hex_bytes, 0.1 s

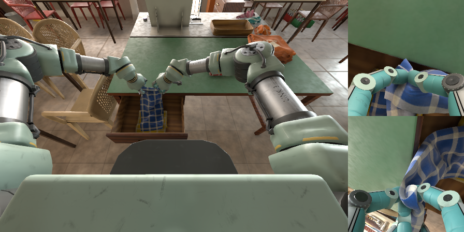R -99 519 526, -47 80 37, -41 18 -90, 1, tips 0 -9 143, 8 4 143, -8 2 143. L -196 520 520, 6 91 42, 65 -35 68, 0, tips 0 10 142, 7 0 142, -7 -3 141. Base. Head 0 58. Camera 1389, 0 85 53, 100 0 0

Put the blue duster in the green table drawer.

8077C9850800800800D20800800800800800800800800800823818853800800800D7D800800800800800800800800800800800800800800
